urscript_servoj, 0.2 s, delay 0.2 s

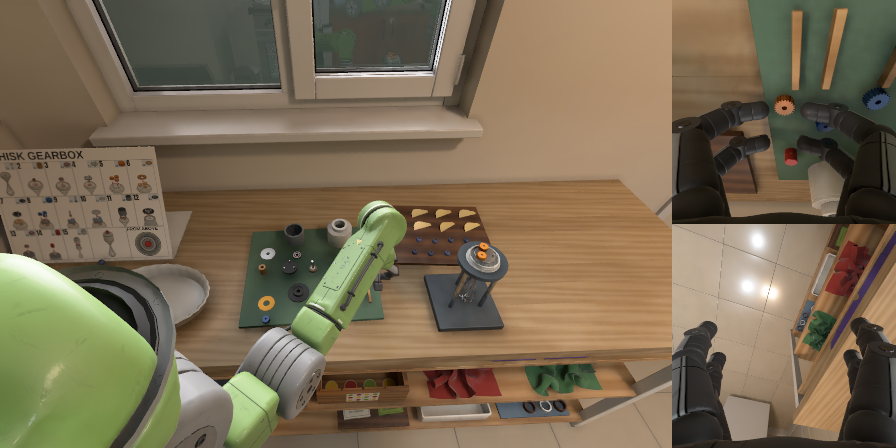R joints 30 0 96 21 108 161 28, 473 -426 185, 0 0 -100, 64 77 0, 126, tips 18 -74 147, 18 74 147, -18 74 147, -18 -74 147. L joints -5 -8 66 46 29 -112 -22, 582 192 17, 23 12 -97, -48 88 0, 26, tips 18 21 131, 18 -21 130, -18 -21 131, -18 21 131. Torso joints 697. Base. Head 28 46. Camera 105 37 705, 61 33 -72, 47 -88 0
servoj([0.5276, 0.0082, 1.6730, 0.3696, 1.8936, 2.8112, 0.4902]) # right
rq_move(0) # right
set_thumb([0.018, -0.074, 0.147]) # right
set_index([0.018, 0.074, 0.147]) # right
set_middle([-0.018, 0.074, 0.147]) # right
set_ring([-0.018, -0.074, 0.147]) # right
servoj([-0.0786, -0.1340, 1.1533, 0.8059, 0.5019, -1.9572, -0.3770]) # left
rq_move(202) # left
set_thumb([0.018, 0.021, 0.131]) # left
set_index([0.018, -0.021, 0.130]) # left
set_middle([-0.018, -0.021, 0.131]) # left
set_ring([-0.018, 0.021, 0.131]) # left
set_torso([0.697])
set_base([0.000, 0.000, 0.0000])
set_head([0.4888, 0.7986])

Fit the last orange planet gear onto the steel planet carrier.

servoj([-0.0794, -0.1344, 1.1450, 0.8066, 0.4957, -1.9447, -0.3813]) # left
rq_move(203) # left
set_middle([-0.018, -0.021, 0.130]) # left
set_ring([-0.018, 0.021, 0.130]) # left
set_base([0.000, 0.000, -0.0001])
